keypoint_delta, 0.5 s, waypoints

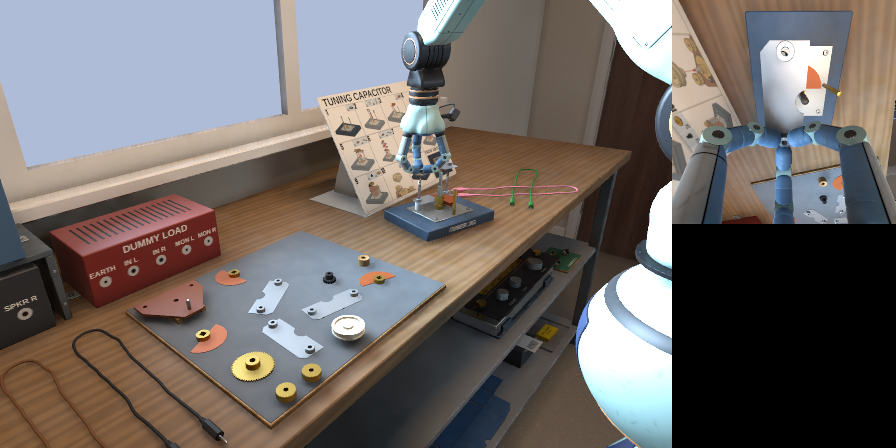R 176 315 980, 0 100 0, 3 0 -100, 9, tips 0 -12 131, 12 6 131, -11 6 132. Base. Camera 1234, -1 40 91, 100 3 0

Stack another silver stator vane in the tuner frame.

R499509501500500491500500509t500507495i488494490m512493490 B500500500
